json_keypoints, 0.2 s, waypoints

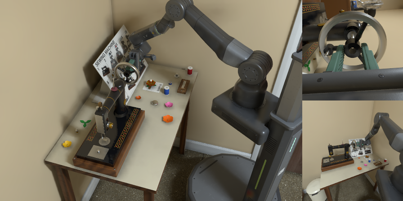R 541 344 236, -54 84 0, -1 0 100, 32. Base. Camera -559 1096 1231, 58 -47 -67, -63 -77 0
{"arm": {"points": [606.1, 243.3, 236.3, 541.1, 344.1, 209.9, 540.5, 343.9, 261.6]}, "base": [0.0, 0.0, 0.000]}

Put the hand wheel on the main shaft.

{"arm": {"points": [597.1, 256.9, 235.9, 531.8, 357.4, 214.1, 531.3, 357.5, 255.6]}, "base": [0.4, 0.2, 0.000]}
